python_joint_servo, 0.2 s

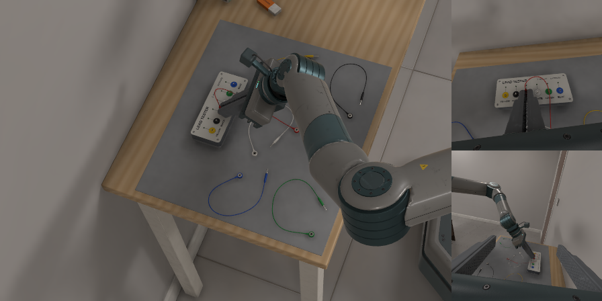R joints 58 30 -20 79 -68 86 -50, 700 -151 335, 4 97 -23, 100 -4 0, 128. L joints 89 34 -109 98 -136 55 -101, 776 166 48, 63 -7 -77, -10 -99 0, 4. Torso joints 771. Camera 459 905 1409, 19 -42 -89, -97 -23 -10
right.servo_j([1.019, 0.531, -0.349, 1.373, -1.180, 1.500, -0.878])
right.gripper.move(0.128)
left.servo_j([1.547, 0.599, -1.905, 1.707, -2.371, 0.957, -1.771])
left.gripper.move(0.004)
torso.move(0.771)

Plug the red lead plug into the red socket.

left.servo_j([1.549, 0.600, -1.905, 1.710, -2.369, 0.959, -1.772])
left.gripper.move(0.026)
